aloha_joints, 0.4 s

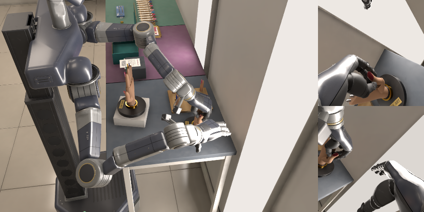R joints 86 63 -61 92 91 -67 -32, 502 -409 215, 31 14 -94, 85 40 34, 96, tips 15 -12 123, 21 106 124, 4 106 125, -13 107 122, -28 104 102. L joints -30 92 -101 45 61 -71 52, 534 -227 145, 11 24 -96, -90 43 1, 4, tips 14 -35 124, 24 -59 126, 5 -48 122, -10 -43 56, -22 -42 51. Torso joints 553. Base. Camera 174 -1055 1046, 15 71 -69, 98 -21 0
[-0.518, 1.607, -1.769, 0.787, 1.067, -1.242, 0.908, 0.04, 0.014, -0.035, 0.124, 0.024, -0.059, 0.126, 0.005, -0.048, 0.122, -0.010, -0.043, 0.056, -0.022, -0.042, 0.051, 1.502, 1.105, -1.064, 1.601, 1.584, -1.175, -0.566, 1.00, 0.015, -0.012, 0.123, 0.021, 0.106, 0.124, 0.004, 0.106, 0.125, -0.013, 0.107, 0.122, -0.028, 0.104, 0.102, 0.553, 0.000, 0.000, 0.000]

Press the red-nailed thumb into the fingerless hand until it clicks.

[-0.522, 1.601, -1.769, 0.779, 1.065, -1.237, 0.906, 0.00, 0.017, -0.053, 0.117, 0.021, -0.042, 0.120, 0.006, -0.048, 0.123, -0.010, -0.044, 0.055, -0.021, -0.041, 0.052, 1.489, 1.098, -1.069, 1.585, 1.592, -1.184, -0.524, 1.00, 0.015, -0.012, 0.123, 0.021, 0.106, 0.124, 0.004, 0.106, 0.125, -0.013, 0.107, 0.122, -0.028, 0.104, 0.102, 0.553, 0.000, 0.000, 0.000]
